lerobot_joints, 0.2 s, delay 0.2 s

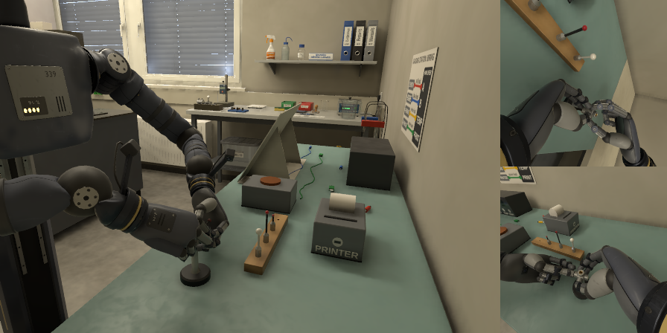R joints 50 39 -66 104 56 -42 57, 531 -15 932, -15 60 -78, 97 25 0, 19, tips 15 30 124, 24 64 125, 6 64 125, -10 43 56, -22 42 50. L joints 28 41 -54 107 46 -28 132, 526 22 931, 21 -98 0, -64 -14 75, 7, tips 15 -35 124, 24 -55 125, 5 -60 125, -9 -40 59, -21 -40 54. Torso joints 735. Camera 853 -439 1244, -41 86 -29, 90 44 2
{"right_j1.pos": 49.9, "right_j2.pos": 39.4, "right_j3.pos": -66.3, "right_j4.pos": 103.6, "right_j5.pos": 56.3, "right_j6.pos": -41.7, "right_j7.pos": 57.4, "right_grip.pos": 20, "right_thumb_x.pos": 15.0, "right_thumb_y.pos": 29.7, "right_thumb_z.pos": 124.3, "right_index_x.pos": 23.9, "right_index_y.pos": 63.5, "right_index_z.pos": 125.5, "right_middle_x.pos": 6.4, "right_middle_y.pos": 63.5, "right_middle_z.pos": 125.1, "right_ring_x.pos": -9.7, "right_ring_y.pos": 43.1, "right_ring_z.pos": 55.6, "right_little_x.pos": -22.0, "right_little_y.pos": 41.9, "right_little_z.pos": 50.5, "left_j1.pos": 27.8, "left_j2.pos": 40.8, "left_j3.pos": -54.2, "left_j4.pos": 107.4, "left_j5.pos": 45.9, "left_j6.pos": -27.6, "left_j7.pos": 132.3, "left_grip.pos": 7, "left_thumb_x.pos": 15.2, "left_thumb_y.pos": -35.2, "left_thumb_z.pos": 123.5, "left_index_x.pos": 24.0, "left_index_y.pos": -55.3, "left_index_z.pos": 124.9, "left_middle_x.pos": 5.4, "left_middle_y.pos": -59.6, "left_middle_z.pos": 125.2, "left_ring_x.pos": -9.4, "left_ring_y.pos": -40.0, "left_ring_z.pos": 59.4, "left_little_x.pos": -21.4, "left_little_y.pos": -40.2, "left_little_z.pos": 53.9, "t1.pos": 734.8}

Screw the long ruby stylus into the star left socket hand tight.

{"right_j1.pos": 49.9, "right_j2.pos": 39.3, "right_j3.pos": -66.4, "right_j4.pos": 103.5, "right_j5.pos": 56.4, "right_j6.pos": -41.7, "right_j7.pos": 57.3, "right_grip.pos": 4, "right_thumb_x.pos": 15.9, "right_thumb_y.pos": 43.8, "right_thumb_z.pos": 120.3, "right_index_x.pos": 22.2, "right_index_y.pos": 57.3, "right_index_z.pos": 123.2, "right_middle_x.pos": 6.3, "right_middle_y.pos": 57.0, "right_middle_z.pos": 122.0, "right_ring_x.pos": -9.8, "right_ring_y.pos": 43.3, "right_ring_z.pos": 55.5, "right_little_x.pos": -21.4, "right_little_y.pos": 41.1, "right_little_z.pos": 50.9, "left_j1.pos": 41.0, "left_j2.pos": 37.9, "left_j3.pos": -55.0, "left_j4.pos": 93.6, "left_j5.pos": 95.6, "left_j6.pos": -56.0, "left_j7.pos": 138.4, "left_grip.pos": 6, "left_thumb_x.pos": 15.5, "left_thumb_y.pos": -35.9, "left_thumb_z.pos": 123.3, "left_index_x.pos": 24.0, "left_index_y.pos": -55.3, "left_index_z.pos": 124.9, "left_middle_x.pos": 5.4, "left_middle_y.pos": -58.5, "left_middle_z.pos": 124.8, "left_ring_x.pos": -9.5, "left_ring_y.pos": -40.1, "left_ring_z.pos": 59.5, "left_little_x.pos": -21.2, "left_little_y.pos": -40.2, "left_little_z.pos": 54.0, "t1.pos": 734.6}
